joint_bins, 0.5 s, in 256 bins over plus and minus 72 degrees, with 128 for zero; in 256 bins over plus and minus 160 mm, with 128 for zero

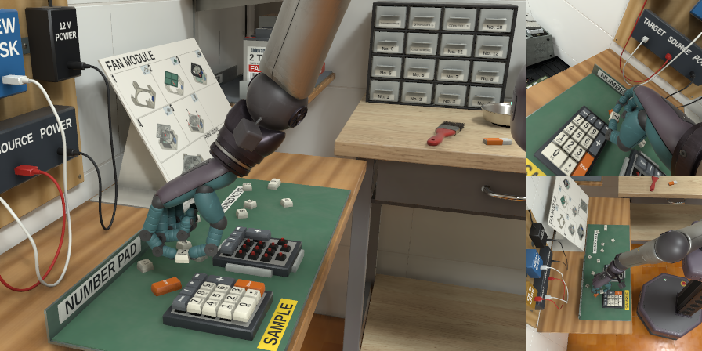R joints -50 65 -29 105 -40 -36 67, 498 269 58, -8 18 -98, 91 42 0, 5, tips 18 32 106, 18 61 108, 6 44 70, -10 41 62, -21 40 56. Torso joints 860. Base. Camera 106 791 398, 44 -83 -33, -88 -47 1

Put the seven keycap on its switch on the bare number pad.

146 137 118 108 67 86 108 8 128 128 128 128 128 128 128 128 128 128 128 128 128 128 128 127 128 128 128
